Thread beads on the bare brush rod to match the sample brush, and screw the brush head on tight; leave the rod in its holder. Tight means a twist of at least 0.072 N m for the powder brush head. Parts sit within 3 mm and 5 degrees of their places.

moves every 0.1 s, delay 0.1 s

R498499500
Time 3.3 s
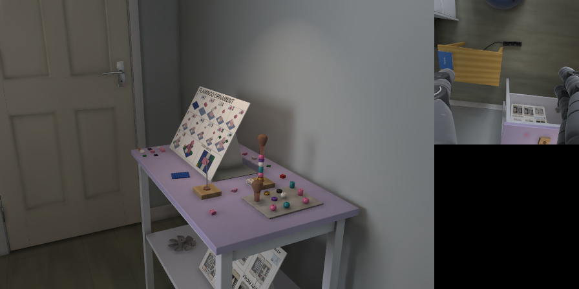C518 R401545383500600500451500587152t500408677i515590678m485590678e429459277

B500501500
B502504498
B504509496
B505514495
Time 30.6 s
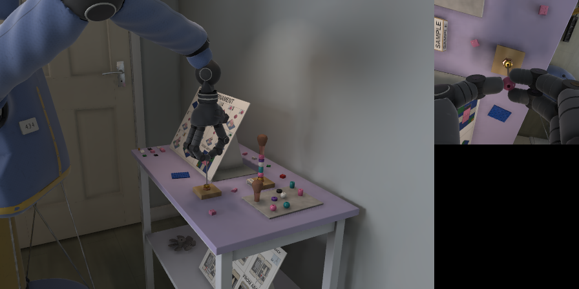C518 R495597521500600500421500439006t500485658i515513660m485513660e443482430

R499499501
hold
R499505501
R499515501
R499527501e509516500
R499537501e512521500
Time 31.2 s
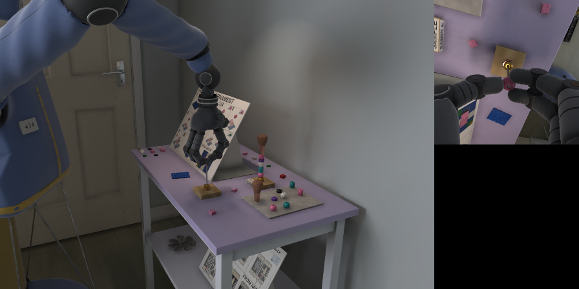C518 R495604521500600500421500439006t500485658i515513660m485513660e445485430

R499537501e512521499
R499528501
R499517501
R499509501
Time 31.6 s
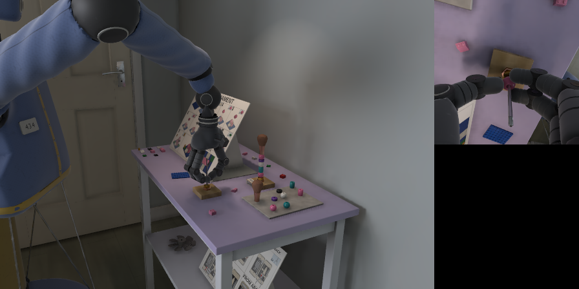C518 R495616521500600500421499439006t500485658i515513660m485513660e448491431

R499503501
hold
hold
hold
R500499500500499500500t500502499i500498499m500498499
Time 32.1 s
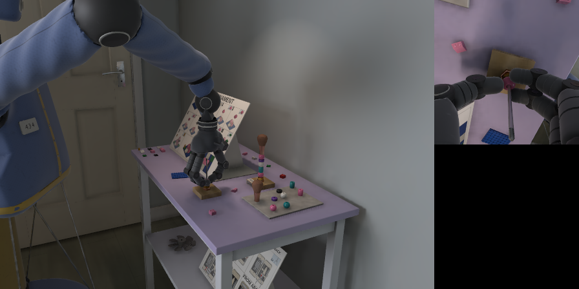C518 R494618521500600500421500439006t500485658i515513660m485513660e449493430

R500499500500498500500t500499500i500499500m500499500
R499499501500498500500t500498500i500502500m500502500
R499497501500498500500t500497500i500503500m500503500
R499489501t500497500i500505500m500505500
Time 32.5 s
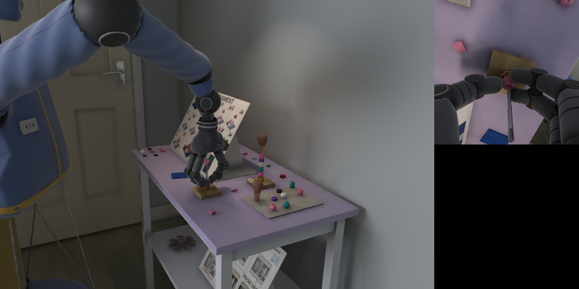C518 R495618521500600500423500436010t500482659i515514660m485514660e449493430

R499479501t500495500i500506500m500506500
R499464501t500497500
R500453501e486475500
R507450498500499500500e485474501
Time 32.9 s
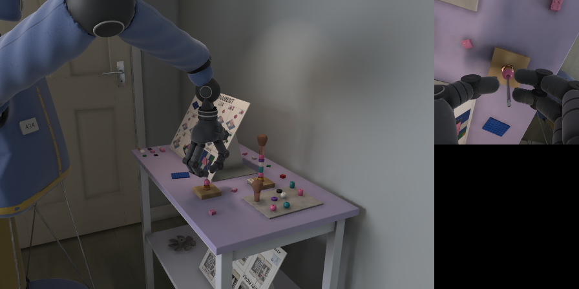C518 R495604521500600500423500436019t500478659i515520660m485520660e445485430

R515457494e488480502
R529474486500498500500e495491503
R542489481500497500500
R548499480500496500500
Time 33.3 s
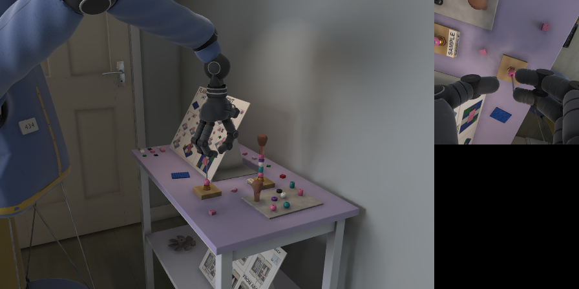C518 R506592515500600501425500434019t500478659i515520660m485520660e441480430

R549502484499497500500
R549506493499497499500
R550510501499497499500e519512531
R547516511499496499500e522515539
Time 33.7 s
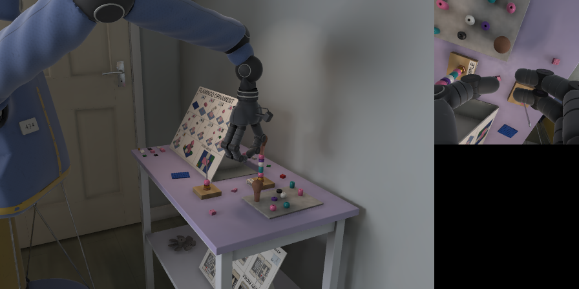C518 R528595511499600500428499430019t500478659i515520660m485520660e448483440

R545519519499497499500e523520543
R543521524500497498500
R541522526500497498500
R540522527500497498500
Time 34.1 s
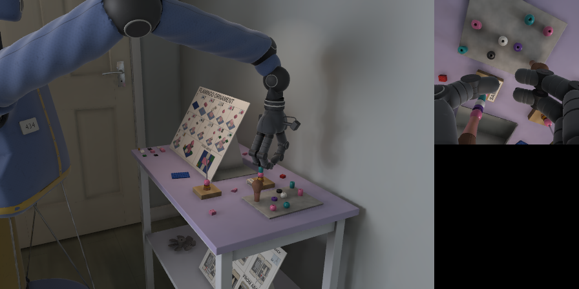C518 R547603519499600500432499427019t500478659i515520660m485520660e457492459

R539522527500497499500
R534522523499497499500
R526520518499498498500
R516516512
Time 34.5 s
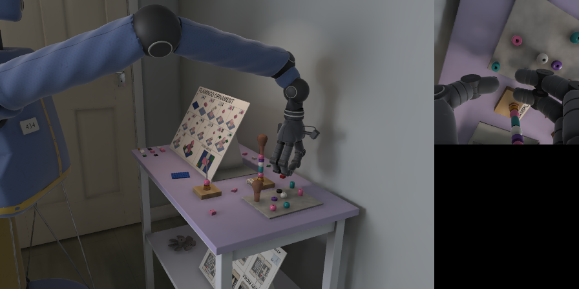C518 R562612528499600500435499424019t500478659i515520660m485520660e464504479

R507513506500499498500
R502507504
R500502502500500499500
hold
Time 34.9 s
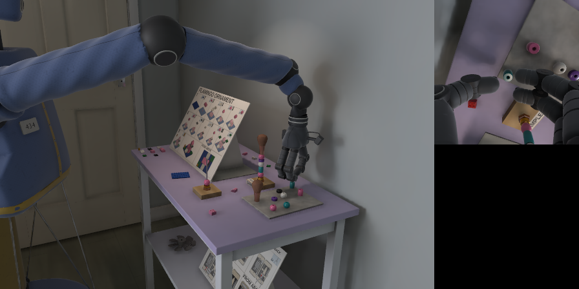C518 R565616530500600500436500424019t500478659i515520660m485520660e465507482

hold
R499506500500506500500t500502500m500499500
R499512500500511500500i500498500m500498500
R499515500500508500500
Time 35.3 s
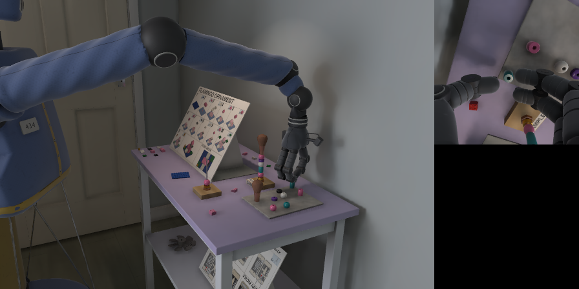C518 R565618529500600500431500428018t500479659i515520660m485520660e466508481

R498512501
R498509501
R499505501
hold
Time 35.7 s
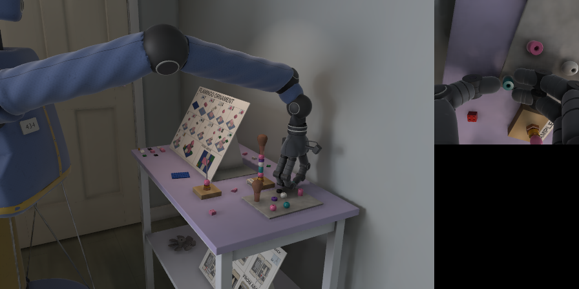C518 R565623529500600500428500431016t500480659i515518660m485518660e467512480

hold
hold
Rt500504500i500495500m500495500
hold
Rt500504500i500495500m500495500
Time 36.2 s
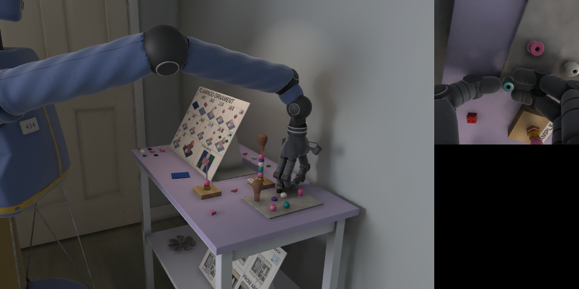C518 R565624529500600500428500431010t500483659i515515660m485515660e467512480

Rt500504500i500495500m500495500
Rt500504500i500495500m500495500
Rt500499500i500499500m500499500
Rt500500499i500499499m500499499
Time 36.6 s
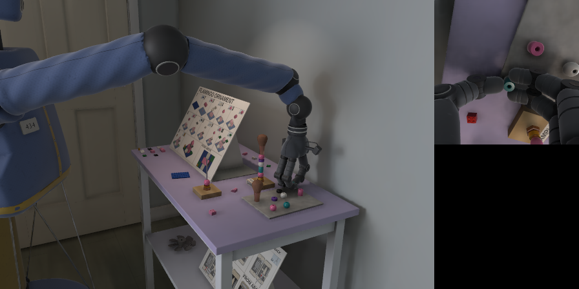C518 R565624529500600500428500431004t500485659i515512661m485512661e467512480

Rt500501498m500499498
Rt500504498i500498499m500498499
Rt500503499
hold
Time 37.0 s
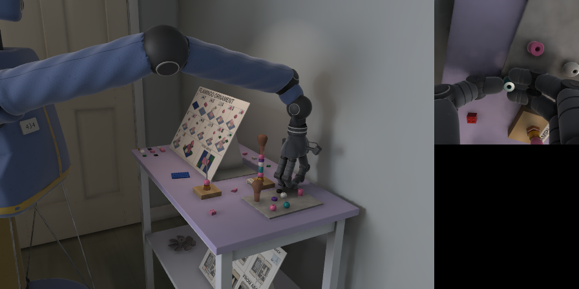C518 R565624529500600500428500431004t500486658i515512660m485512660e467512480

hold
R499494501
R498488501
R496479499
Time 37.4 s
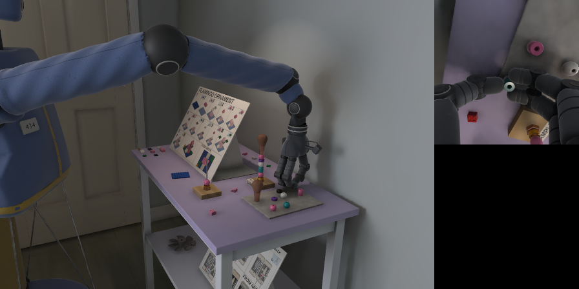C518 R565622529500600500428500431004t500486658i515512660m485512660e467511480

R492471496500498500500
R481466487500494500500
R471465478500490500500
R464466472500488500500
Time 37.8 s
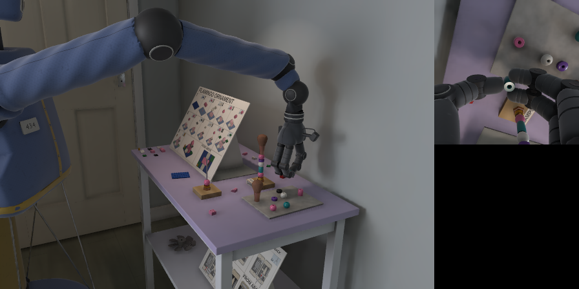C518 R557609524501600500434500425004t500486658i515512660m485512660e462499469

R461468472500487501500
R460470475500487501500e478468462
R458472478500487501500
R453477485500486501500
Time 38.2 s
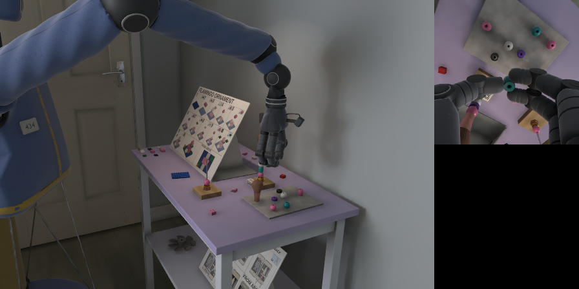C518 R540596513501600500449501414004t500486658i515512660m485512660e451484450

R448482492500485502500
R446489502499485502500
R446493511499485501500
R446497516500485501500e487488488
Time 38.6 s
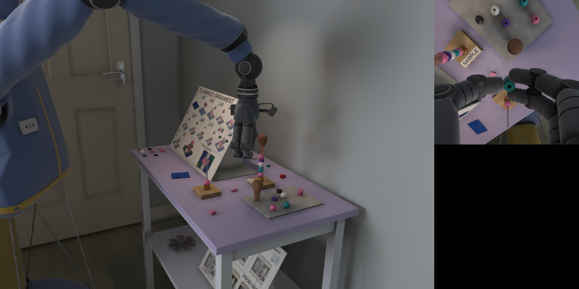C518 R518591513501600500469500405004t500486658i515512660m485512660e442475438

R447499518500485502500e488489491
R453500516500487502500e492493494
R462500513500489501500e495496495
R473500510500492501500e497498496
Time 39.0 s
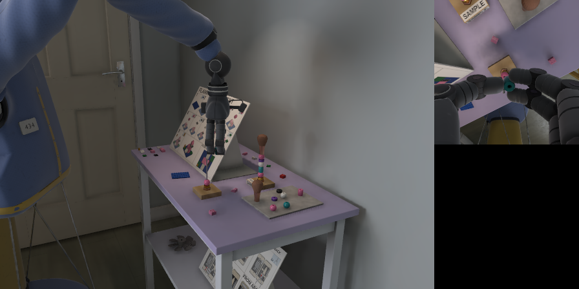C518 R499591520501600499488500401004t500486658i515512660m485512660e437470435

R481499507500495501500e499500498
R490500504e501501499
hold
hold
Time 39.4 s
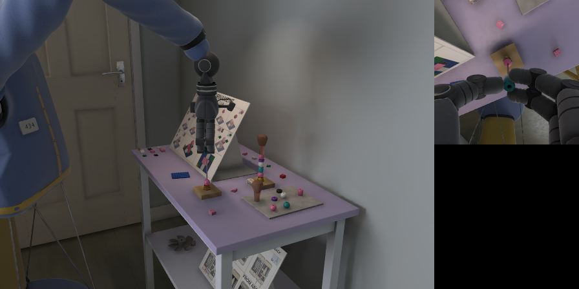C518 R494591522501600500492500400004t500486658i515512660m485512660e436469435

R499499501
R499499501
R499501501
R499503501
R499504501
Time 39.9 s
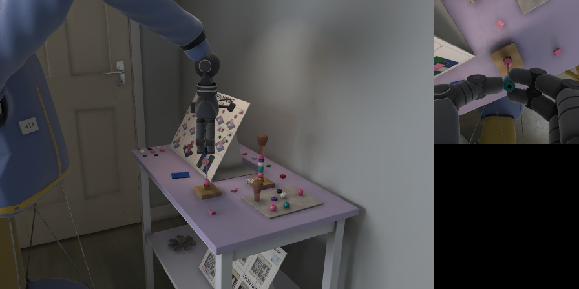C518 R494592522500600500492500400004t500486658i515512660m485512660e437470435

R499504501
R499504501
R499504501
R499504501
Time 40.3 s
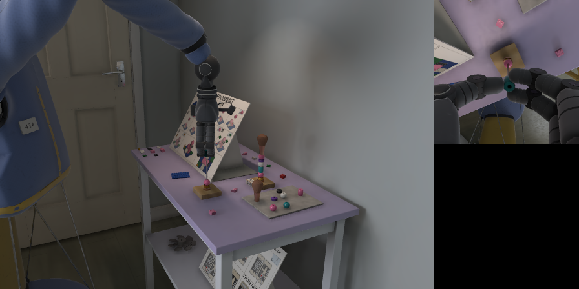C518 R494594522500600500492500400004t500486658i515512660m485512660e437471435

R499504501
R499504501
R499504501
hold
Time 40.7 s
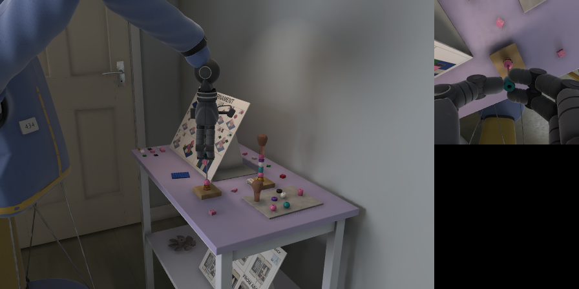C518 R494597522500600500492500400004t500486658i515512660m485512660e438472435

Ri500497498m500497498
hold
hold
R499508501
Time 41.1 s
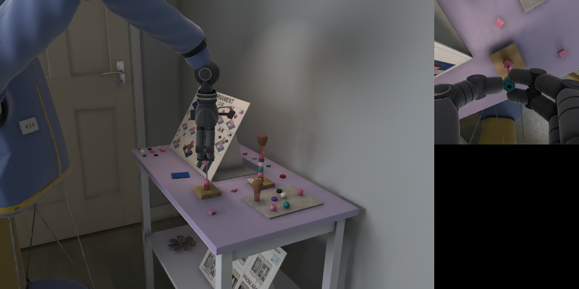C518 R494597522500600500492500400003t500486658i515511660m485511660e438473435

R499517501
R500526501
R500529501
R499526501e510515501
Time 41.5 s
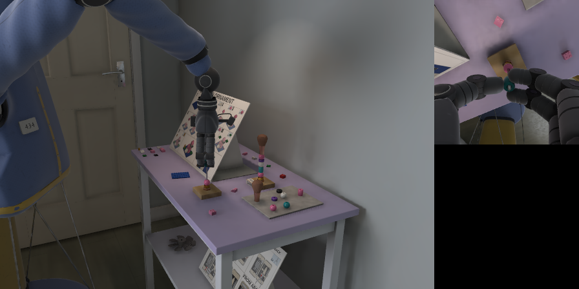C518 R494604522500600499492499400003t500486658i515511660m485511660e441477435

R499517501
R498509501
R498505501
hold
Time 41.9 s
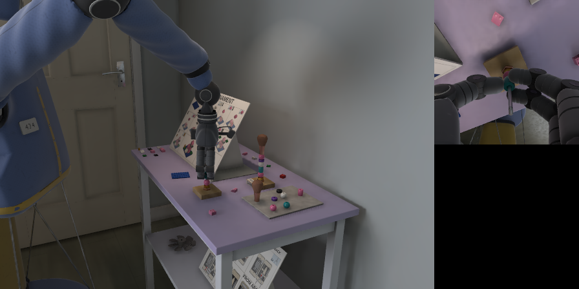C518 R494613522500600499492499400003t500486658i515511660m485511660e445481435

hold
hold
R500499501500498500500t500501500i500499500m500499500
Rt500500499i500499500m500499500
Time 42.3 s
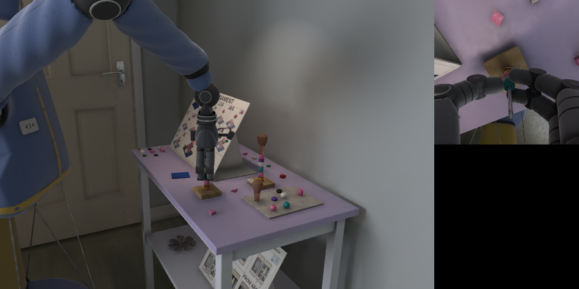C518 R494613522500600500493500400003t500485659i515511660m485511660e445481435

R499499501500498500500t500498500i500502500m500502500
R499496501500498500500t500497500i500503500m500503500
R499489501t500496500i500504500m500504500
R499479501t500494500i500508500m500508500
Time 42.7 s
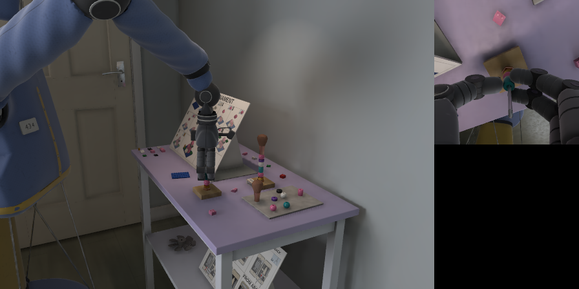C518 R494612522500600500496500400009t500482659i515514660m485514660e444480435

R499464501i500506500
R502453500500499500500e483476500
R516457494500494500500
R533471488500488500500
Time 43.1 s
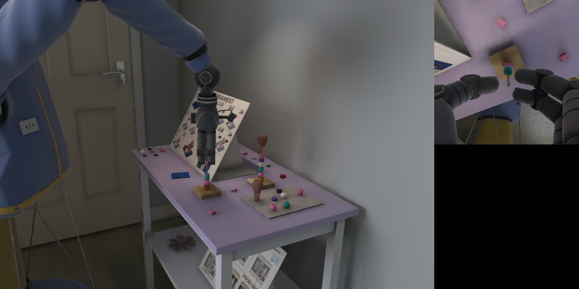C518 R497595520501600500499500400020t500478659i515520660m485520660e437471435

R545489485500484501500
R550500484500482500500
R551509487500482500500e514508522
R550515491499483499500
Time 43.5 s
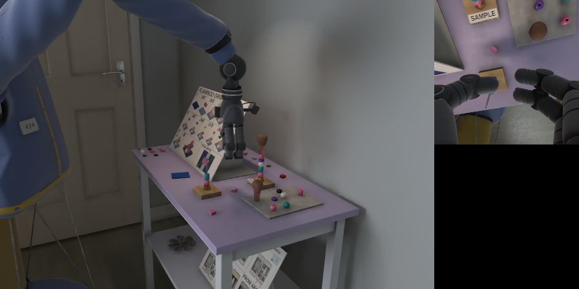C518 R517594513499600501525501403020t500477659i515520660m485520660e441472441

R549521495499484498500e524524523
R548525497500484498500e528534519
R547527498500484499500e527533523
R546527499500484499500e524529529
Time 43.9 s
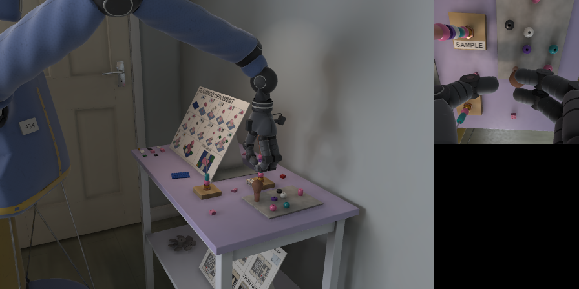C518 R539604511499600500547501412020t500477659i515520660m485520660e451483451

R539525500500487498500
R529523500500490498500
R518519500500494498500
R509514501500497499500
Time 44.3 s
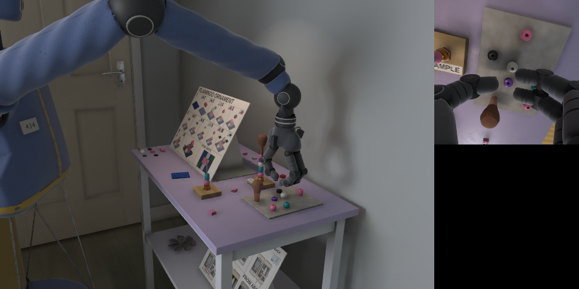C518 R552614510499600500560501420020t500477659i515520660m485520660e457491460

R503507500
R500502501
R499499501499500499500
hold
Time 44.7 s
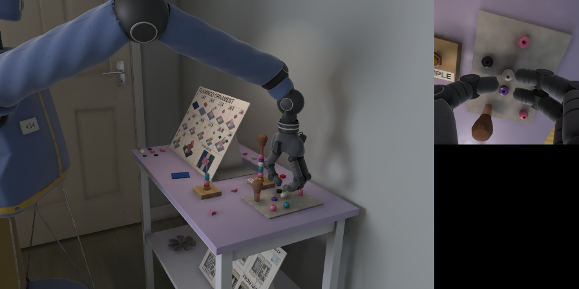C518 R553616510500600500561500421020t500477659i515520660m485520660e458493461

R499500501500499500500
R498506501500494500500
R498512501500490500500
R498515501500492499500
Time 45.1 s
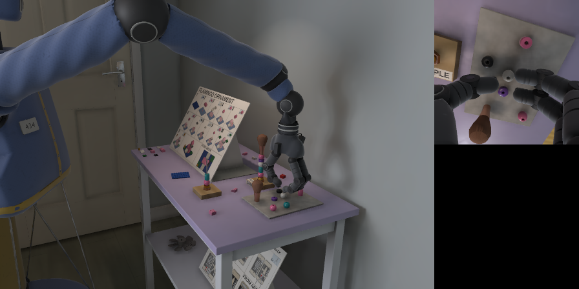C518 R553619510499600500567500426020t500477659i515520660m485520660e459493462

R499513501
R499509501
R499505501500500500500
R499502501
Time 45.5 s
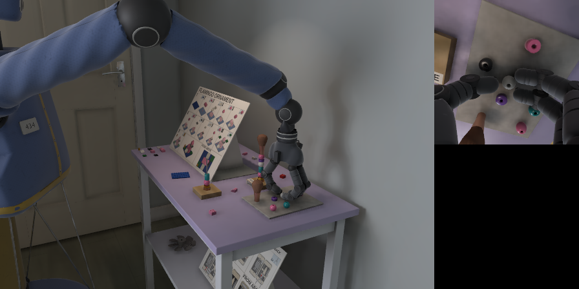C518 R553624510500600500569500428020t500477659i515520660m485520660e460496461

hold
hold
Rt500505500i500496500m500496500
Rt500506500i500495500m500495500
Ri500495500m500495500
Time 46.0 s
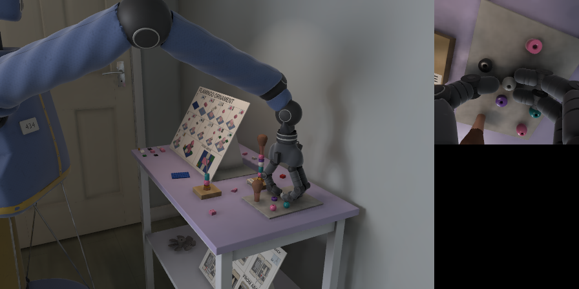C518 R553624510500600500569500428014t500481659i515517660m485518660e460496461

Rt500504500i500495500m500495500
Rt500503500i500495500m500495500
Rt500498500i500499500m500495500
Rt500500499i500499499m500500499
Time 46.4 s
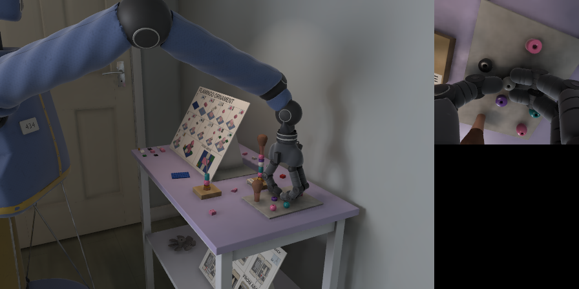C518 R553624510500600500569500428008t500483659i515514661m485513661e460496461

Rt500502497i500498498m500499498
Rt500504497
Rt500503498i500499499
Ri500498500m500498500
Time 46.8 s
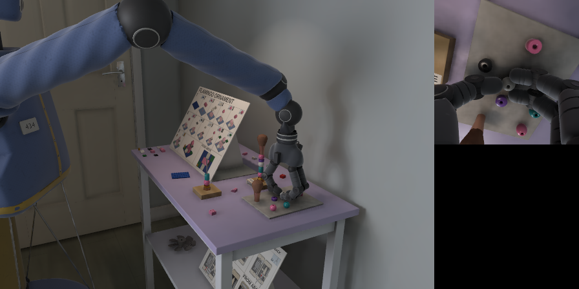C518 R553624510500600500569500428007t500484657i515513659m485513659e460496461

Rt500503500
Ri500498499
R499498500t500504499i500497499m500497499
R499494500
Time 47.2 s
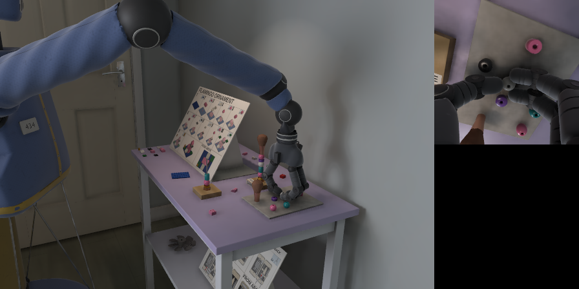C518 R553624510500600500569500428007t500484658i515513660m485513660e460496461

R499489501
R497480502500501500500i500496498
R493472502500502500500t500504498m500496498
R481467504500506500500
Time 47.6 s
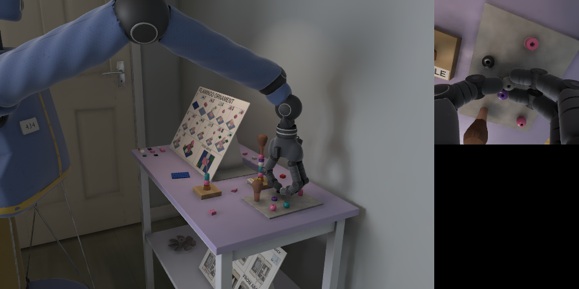C518 R552617511500600500568500427006t500484658i515513660m485513660e457491460

R468466506500510500500
R460468507499513501500
R457470508499514501500t500505498i500496498
R456472509500514501500
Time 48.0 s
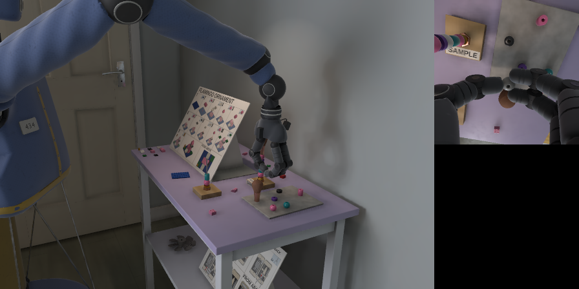C518 R537603513501600500554499416006t500484658i515513660m485513660e450481451

R454473509500515501500
R453477509500515501500
R452481509500516501500
R451487509500516501500
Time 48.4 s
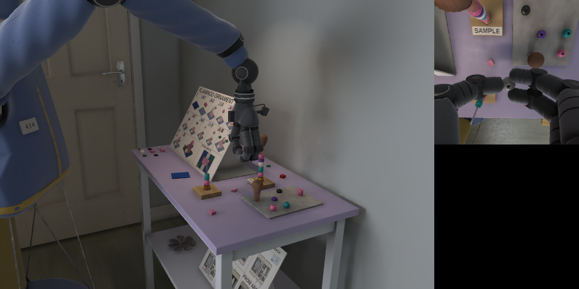C518 R517594517502600500534499406006t500485658i515513660m485513660e442474441

R450491510500516502500
R456495509500514502500e493497488
R464498507500512501500
R473500506500509501500
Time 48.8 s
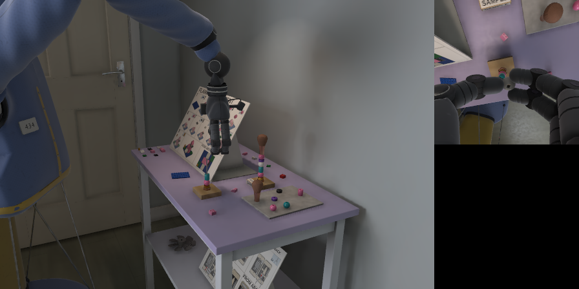C518 R499591520501600500514500401006t500485658i515513660m485513660e438472434

R482500504500506501500
R491499502
hold
R499499501500500501500
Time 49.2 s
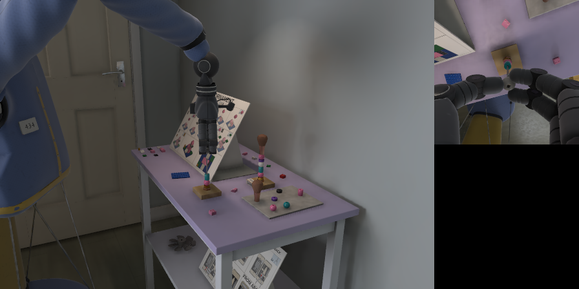C518 R494592521501600500508500400006t500485658i515513660m485513660e437472432

hold
hold
R498501501
R498503502
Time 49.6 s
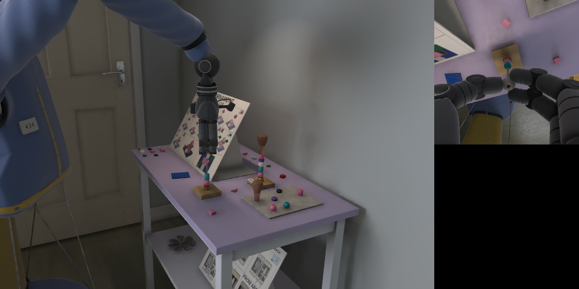C518 R494592521500600500508500400006t500485658i515513660m485513660e437472433

R499504502
R500504501
R499504501
R499504501
